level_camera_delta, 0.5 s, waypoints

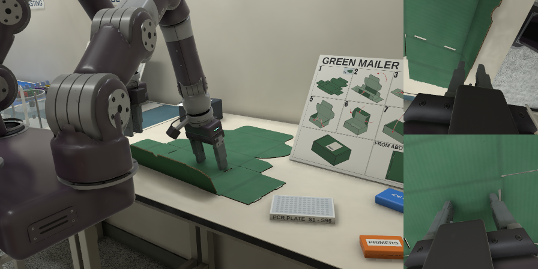R 0 430 1065, 16 97 16, 71 0 -70, 70. L -204 336 1080, 0 100 0, -59 0 -81, 24. Base. Camera 448, -2 32 95, 100 6 0

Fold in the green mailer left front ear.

R500511499500499500500 L449570510500465501483 B500500500
